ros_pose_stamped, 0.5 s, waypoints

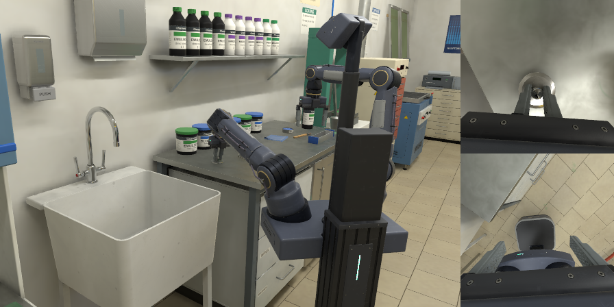R 399 -51 1155, 0 0 -100, 0 -100 0, 110. L 683 326 918, 24 7 -97, 29 -96 0, 19. Camera -1195 602 1490, 95 -17 -28, -17 -98 3
right_pose: {position: {x: 0.3993, y: -0.0513, z: 1.1548}, orientation: {x: 1.000, y: 0.000, z: -0.001, w: 0.001}}
right_gripper: {position: 0.1100}
left_pose: {position: {x: 0.6826, y: 0.3264, z: 0.9182}, orientation: {x: -0.981, y: -0.146, z: -0.127, w: 0.018}}
left_gripper: {position: 0.0191}

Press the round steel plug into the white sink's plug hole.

right_pose: {position: {x: 0.3993, y: -0.0510, z: 1.1548}, orientation: {x: 1.000, y: 0.000, z: -0.001, w: 0.000}}
left_pose: {position: {x: 0.6730, y: 0.3322, z: 0.9526}, orientation: {x: -0.981, y: -0.145, z: -0.126, w: 0.019}}
left_gripper: {position: 0.0000}
